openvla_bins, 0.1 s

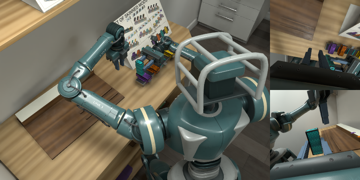R 31 -119 1205, -64 65 -41, -76 -48 44, 37. L -75 -119 1155, 4 60 80, 63 -64 45, 24. Base. Camera 1876, -3 -60 -80

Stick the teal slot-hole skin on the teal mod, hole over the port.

131 126 133 130 143 128 0 113 129 140 128 130 130 56 128 128 128
